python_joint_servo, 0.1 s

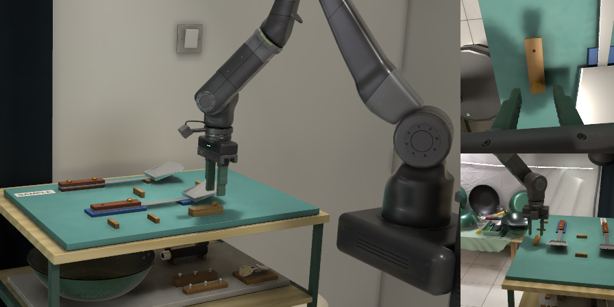R joints -39 46 92 0 42 -50, 470 255 80, 0 0 -100, 100 -1 0, 40. Torso joints 491. Base. Camera -1046 1202 565, 82 -53 -22, -53 -84 5
arm.servo_j([-0.689, 0.803, 1.610, 0.007, 0.728, -0.880])
arm.gripper.move(0.040)
torso.move(0.491)
base.move(0.000, 0.000, 0.000)

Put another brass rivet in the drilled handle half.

arm.servo_j([-0.691, 0.820, 1.609, 0.006, 0.713, -0.879])
